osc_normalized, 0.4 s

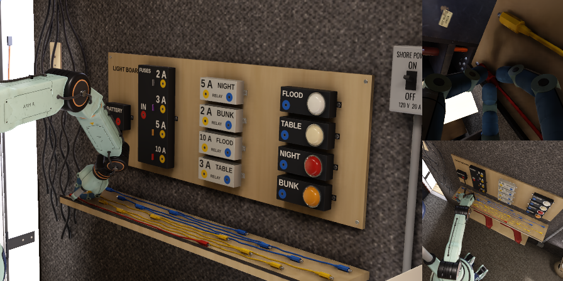R 450 563 18, -17 77 -62, 4 -62 -78, 12, tips 0 -15 147, 12 6 146, -14 3 146. Base. Camera -320 -1475 583, 52 84 -18, 85 -52 2

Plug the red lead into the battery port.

[0.050, -0.050, 0.019, 0.000, 0.000, 0.000, 0.78, 0.000, 0.000, 0.000, 0.000, 0.000, 0.000, 0.004, 0.020, 0.005, 0.000, 0.000, 0.000]
